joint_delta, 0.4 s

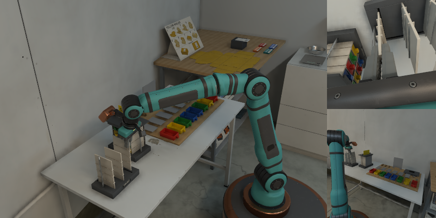R joints -24 12 87 -12 73 47, 767 264 202, 20 -13 -97, 36 93 -5, 4. Base. Camera 350 1400 1045, 18 -86 -48, -98 -20 -2

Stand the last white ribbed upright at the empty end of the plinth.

R502503500508504496496
